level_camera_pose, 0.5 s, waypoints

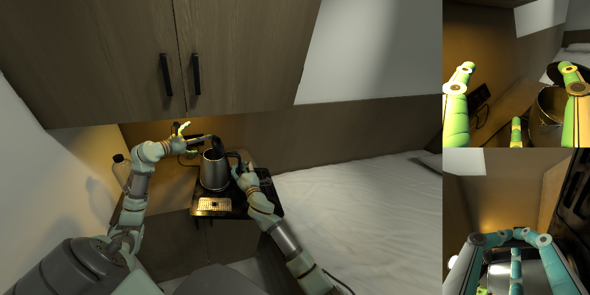R 94 462 542, -19 0 98, -49 86 -10, 11, tips 0 -14 144, 7 -2 145, -16 9 146. L -113 342 600, 64 15 75, 74 -38 -56, 142, tips 0 84 146, 71 -41 147, -71 -41 147. Camera 608, 0 55 83, 100 0 0
R523615385481500598451586490011t500500500i500500500m500500500 L472586400564515575574462444142t500500500i500500500m500500500

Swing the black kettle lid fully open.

R523615385481500598451586490000t500503499i485507495m515488490 L483578400565503576574472438142t500498501
